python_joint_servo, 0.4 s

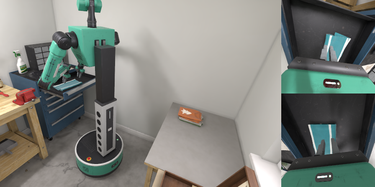R joints 67 29 -111 94 46 -54 -22, 558 -104 971, 29 9 -95, -91 -29 -30, 22. L joints 16 21 -51 104 9 -91 -22, 486 113 976, 29 9 -95, 91 28 31, 8. Torso joints 943. Base. Camera -1133 772 1740, 54 -70 -47, -75 -65 10
right.servo_j([1.167, 0.509, -1.932, 1.648, 0.796, -0.940, -0.378])
right.gripper.move(0.022)
left.servo_j([0.288, 0.374, -0.883, 1.821, 0.165, -1.593, -0.380])
left.gripper.move(0.008)
torso.move(0.943)
base.move(0.000, 0.000, 0.000)

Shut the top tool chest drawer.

right.servo_j([1.178, 0.490, -1.920, 1.622, 0.815, -0.938, -0.394])
left.servo_j([0.233, 0.372, -0.965, 1.965, -0.011, -1.662, -0.292])
left.gripper.move(0.000)
